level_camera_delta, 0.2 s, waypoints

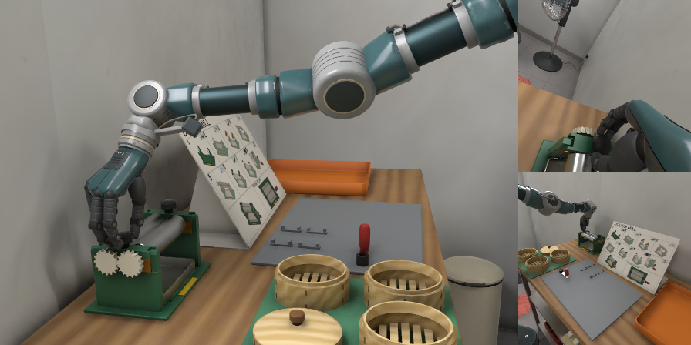R -227 292 793, 0 100 0, -54 0 -84, 25, tips 16 27 124, 24 66 125, 6 67 126, -10 40 66, -21 39 60. Base. Camera 429, -1 24 97, 100 3 0

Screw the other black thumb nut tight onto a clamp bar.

R501500500501508500492t500509497i500495499m500495499r500500500l499500499 B500500500
